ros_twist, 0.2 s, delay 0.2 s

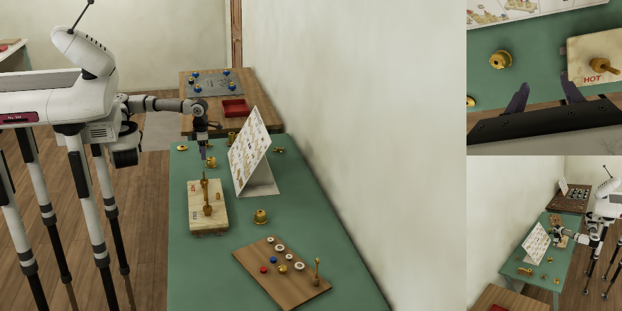R 547 254 138, 0 -1 -100, 4 -100 1, 62. Base. Camera 474 -1448 1027, 11 88 -47, 99 -14 -3

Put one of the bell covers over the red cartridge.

twist: {linear: {x: 0.056, y: 0.210, z: -0.061}, angular: {x: 0.03, y: 0.01, z: 0.34}}
gripper: {position: 0.062}
cmd_vel: {linear: {x: 0.000, y: 0.000}, angular: {z: 0.00}}
